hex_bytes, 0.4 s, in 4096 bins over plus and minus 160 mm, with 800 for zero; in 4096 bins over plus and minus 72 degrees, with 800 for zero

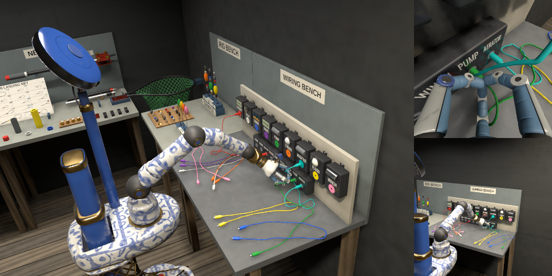R 294 1066 1405, 76 57 -31, -60 41 -69, 0, tips 0 -6 130, 9 4 134, -8 3 134. Base. Camera 1930, -5 49 87, 99 10 0

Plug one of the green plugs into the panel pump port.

7F97F680F800800800F6D80080080080080080080B7F48027FC8007FF
